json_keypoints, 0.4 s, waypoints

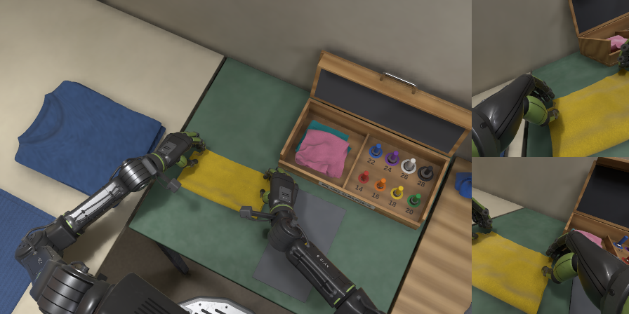R 513 29 874, 17 45 -87, 97 10 24, 25, tips 15 26 124, 21 67 125, 4 67 125, -12 66 122, -28 68 109. L 510 235 871, 30 -32 -90, -95 -2 -31, 25, tips 15 -27 124, 21 -67 125, 4 -67 125, -12 -65 122, -27 -68 109. Base. Camera 84 -174 2371, 29 19 -94, 45 -89 -4
{"right": {"points": [493.2, -25.8, 979.2, 491.4, 26.4, 868.8, 535.3, 31.0, 879.6], "thumb": [14.8, 26.3, 124.4], "index": [21.0, 66.8, 125.2], "middle": [4.4, 66.6, 125.3], "ring": [-12.3, 65.9, 121.9], "little": [-28.1, 67.8, 109.3]}, "left": {"points": [473.4, 273.2, 979.3, 487.9, 234.4, 864.5, 531.1, 235.4, 878.5], "thumb": [15.1, -26.6, 124.3], "index": [20.7, -67.4, 125.2], "middle": [4.1, -66.7, 124.8], "ring": [-12.2, -65.4, 122.0], "little": [-27.2, -67.7, 109.3]}, "base": [0.0, 0.0, 0.000]}

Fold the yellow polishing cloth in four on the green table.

{"right": {"points": [505.3, -25.7, 980.3, 505.5, 26.5, 870.1, 546.9, 30.9, 880.6], "thumb": [14.7, 28.0, 124.5], "index": [21.1, 65.7, 125.1], "middle": [4.0, 65.9, 125.3], "ring": [-12.3, 66.6, 122.1], "little": [-28.0, 67.9, 109.3]}, "left": {"points": [486.5, 273.3, 981.9, 501.7, 234.4, 867.2, 543.6, 235.4, 880.9], "thumb": [15.2, -26.7, 124.3], "index": [20.6, -66.3, 125.3], "middle": [4.2, -66.6, 124.7], "ring": [-12.2, -66.1, 122.1], "little": [-27.0, -68.3, 109.2]}}
